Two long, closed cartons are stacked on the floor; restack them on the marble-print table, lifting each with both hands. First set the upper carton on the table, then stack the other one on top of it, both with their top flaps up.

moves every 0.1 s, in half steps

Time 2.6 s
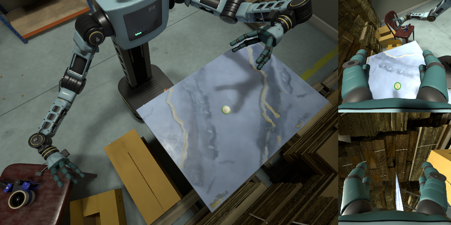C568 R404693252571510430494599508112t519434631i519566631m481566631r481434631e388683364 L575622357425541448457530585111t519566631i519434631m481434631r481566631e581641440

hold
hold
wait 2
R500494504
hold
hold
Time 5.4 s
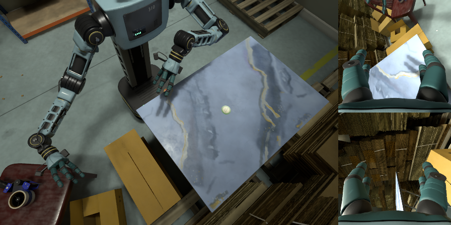C568 R404693252571511431493599508112t519434631i519566631m481566631r481434631e388683363 L493668347455560434485567572111t519566631i519434631m481434631r481566631e568665432

L381566520477516487500
L383568519477518487500
L384568518475520488500
L388570516472520490500e443544488
L391568514471520493500
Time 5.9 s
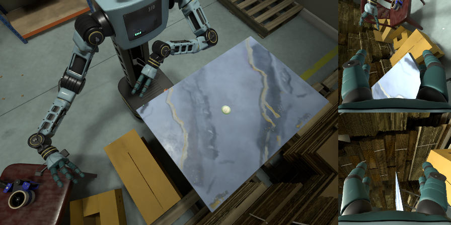C568 R404693252571511431493599509112t519434631i519566631m481566631r481434631e388683363 L468682350451552430500580560111t519566631i519434631m481434631r481566631e556675428

R499498503500498500500 L405562513474518494500
L422552511477514496500
L452534508485510497500
R502498504
hold
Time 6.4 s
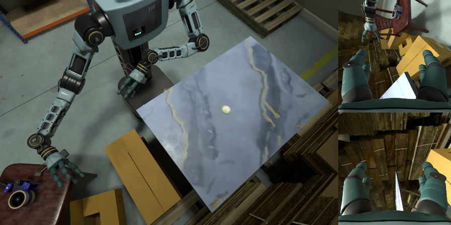C568 R404693252572511431493599509112t519434631i519566631m481566631r481434631e388682363 L452692352446543428508588547111t519566631i519434631m481434631r481566631e548682428

hold
L500500500
hold
hold
R501500502 L501500502
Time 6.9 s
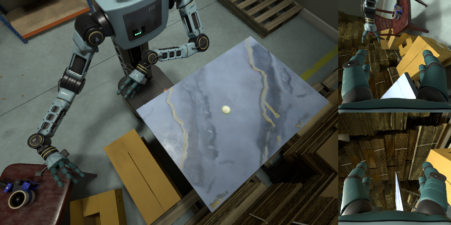C568 R404693252572511431493599509112t519434631i519566631m481566631r481434631e388682363 L452692352446543428508588547111t519566631i519434631m481434631r481566631e548682428

R501504502e503506496 L502506504e501504497
R501512502e501514497 L502514504e501512497
R499520503e502524499 L501522502e500522496
R499528503e500532500 L501528502e498530496
R499536503e500540500 L499536503e498540496
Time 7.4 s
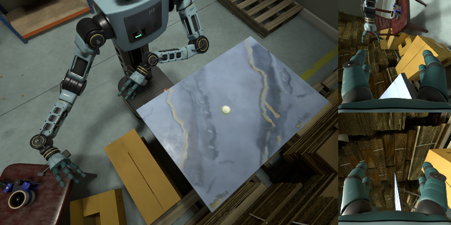C568 R404697252572511431493599509112t519434631i519566631m481566631r481434631e388686363 L452696352446543428508588547111t519566631i519434631m481434631r481566631e548685428

R501544502e499548498 L499546503e499548498
R501552502e501552497 L499554503e497554499
R501558502e504554498 L501560502e498556501
R501562502e505554497 L501564502e497558504
R500562504e504554498 L501562502e497556504
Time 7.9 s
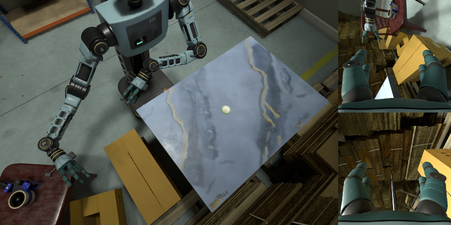C568 R404710252572511431493599509112t519434631i519566631m481566631r481434631e389697363 L452709352446543428508588547111t519566631i519434631m481434631r481566631e548697429

R500556504e502552499 L501556502e498554501
R501550502e500550500 L501552502e499552498
R501548502e499552498 L501552502e499552498
R501550502e501552497 L501552502e499552498
R499548503e502552499 L499550503e499552498
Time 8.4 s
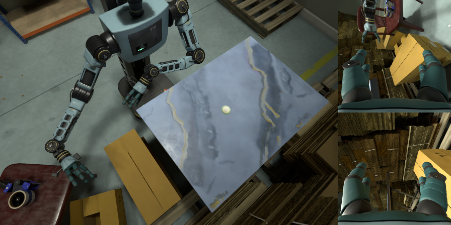C568 R404722252572511431493599509112t519434631i519566631m481566631r481434631e389709363 L452721352446543428508588547111t519566631i519434631m481434631r481566631e548709429

R499550503e502552499 L499550503e499552498
R501548502e499552498 L499550503e499552498
R501550502e499552498 L501552502e499554498
R501550502e499552498 L501552502e499552498
R501552502e502552499 L501554502e499554498
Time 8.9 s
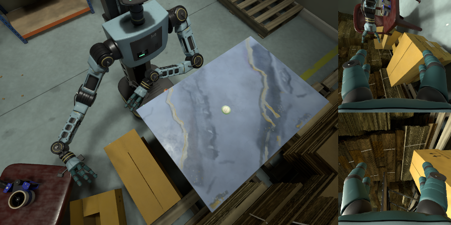C568 R404733252572511431493599509112t519434631i519566631m481566631r481434631e389720363 L452732352446543428508588547111t519566631i519434631m481434631r481566631e548720429

R501550502e502552499 L501552502e499552498
R501550502e502552499 L501550502e499552498
R499548503e500552500 L501548502e499552498
R499550503e500552500 L499552503e499552498
R499550503e500552500 L499552503e499552498
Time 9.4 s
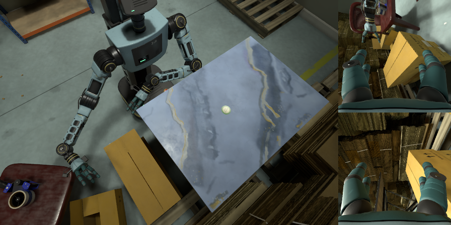C568 R404745252572511431493599509112t519434631i519566631m481566631r481434631e389731363 L452744352446543428508588547111t519566631i519434631m481434631r481566631e548731429

R501552502e502552499 L499554503e497554499
R501550502e502552499 L501550502e499552498
R501550502e502552499 L501552502e497552499
R501548502e500552500 L501550502e499552498
R501550502e500552500 L501552502e499552498
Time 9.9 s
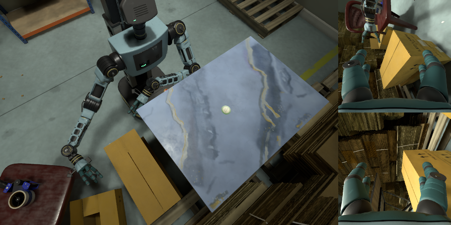C568 R404755252572511431493599509112t519434631i519566631m481566631r481434631e389743363 L452754352446543428508588547111t519566631i519434631m481434631r481566631e548743429

R501550502e500552500 L501552502e499552498
R501550502e502552499 L501550502e499552498
R499550503e502552499 L501550502e497552499
R499548503e500550500 L500548500e499552498
R501548502e499550498 L498550501e499552498
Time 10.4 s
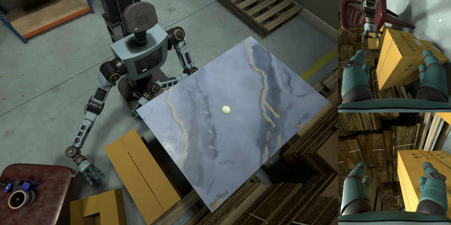C568 R404767252572511431493599509112t519434631i519566631m481566631r481434631e389754363 L452766352446543428508588547111t519566631i519434631m481434631r481566631e548754429

R501548502e499550498 L499550503e499552498
R501550502e501552497 L499552503e499552498
R500550500e502552499 L501552502e499552498
R500552500e502552499 L501552502e499552498
R501550502e500552500 L501550502e499552498
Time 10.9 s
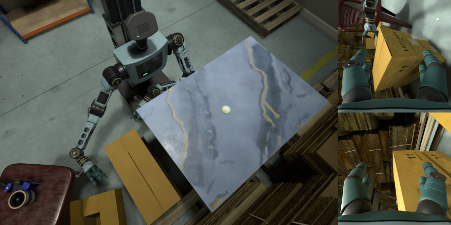C568 R404779252572511431493599509112t519434631i519566631m481566631r481434631e389765363 L452778352446543428508588547111t519566631i519434631m481434631r481566631e548765429

R499544503e498552501 L501546502e498550496
R499536503e496552502 L500538500e499548494
R499528503e498542501 L500530500e499538494
R501520502e500528500 L500522500e500526496
R501512502e502514499 L501512502e499514498
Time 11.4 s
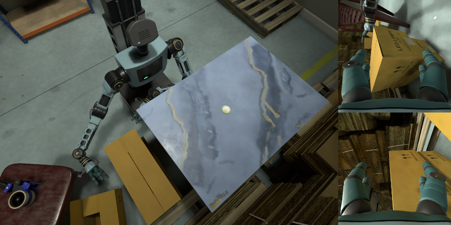C568 R404786252572511431493599509112t519434631i519566631m481566631r481434631e388775363 L452785352446543428508588547111t519566631i519434631m481434631r481566631e548775428

Re501506497
hold
hold
hold
R504506503500498500500 L513510486501496502500
R507514505502496499500 L527522469501490506500
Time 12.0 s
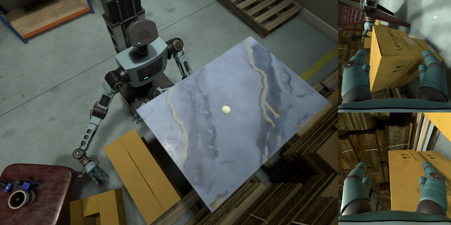C568 R404787252572511432493599509112t519434631i519566631m481566631r481434631e388776363 L453786352446543428507588547111t519566631i519434631m481434631r481566631e548775428

R513524507502494499500 L544534446503486510500
R515532507503492501500 L557542433503482514500
R518536508503490501500 L564546421504480516500
R518536508503488501500 L568546417504478516500
R515536507504488500500 L569546414504478516500e493500495
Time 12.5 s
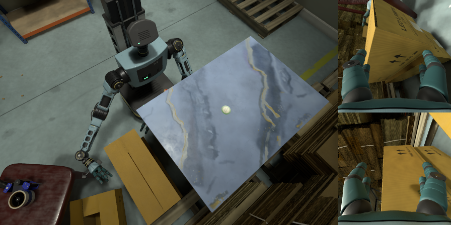C568 R408794254577512437493599510112t519434631i519566631m481566631r481434631e390776361 L466795335452540422491586550111t519566631i519434631m481434631r481566631e548777431

R517534507504490500500 L570542411504478516500
R517534507503490501500 L570540411504480516500
R517534507503490501500 L569538410504480516500
R515532506503490501500 L568536412503480514500
R514530504503490501500 L563530415502480512500
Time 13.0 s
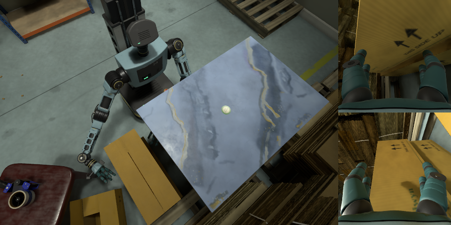C568 R412802255581513443492599512112t519434631i519566631m481566631r481434631e392774356 L481804315459538417474583550111t519566631i519434631m481434631r481566631e545776426

R512524505503492501500 L554524427501482511500
R509516504503494501500 L542518443502486508500
R506508503 L526510465501492506500
hold
hold
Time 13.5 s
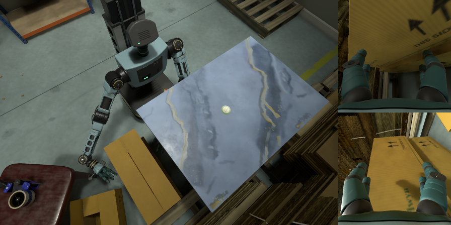C568 R413806256583514446491599513112t519434631i519566631m481566631r481434631e394771352 L488807306464537414466580549111t519566631i519434631m481434631r481566631e541773421

hold
hold
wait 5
R527498499496498497500 L498498480503500501500
R551498497494498497500 L496498459
R560498501 L489496451503498501500
